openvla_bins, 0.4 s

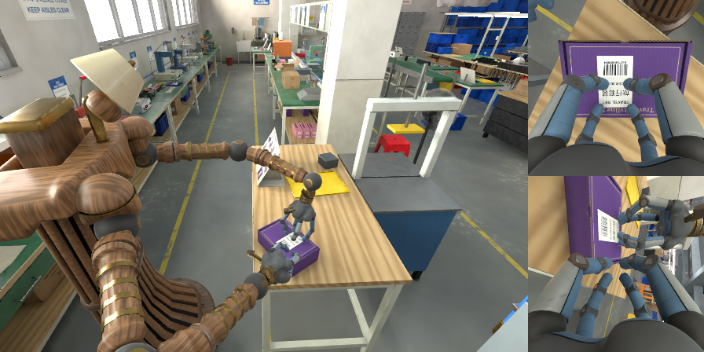R 101 334 1063, 45 -6 89, 84 -31 -45, 26, tips 0 -23 179, 22 0 179, 0 23 179, -23 0 179. L 143 277 1222, -25 90 36, -96 -28 3, 65, tips 0 32 179, 32 0 179, -1 -52 185, -51 -4 184. Base. Camera 1019, 0 -84 -54

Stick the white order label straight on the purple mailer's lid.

182 140 84 127 126 130 35 128 128 128 128 128 128 128 128 128 128 128 128 120 131 123 156 149 95 62 128 128 128 128 128 128 130 144 124 144 131 124 128 128 128
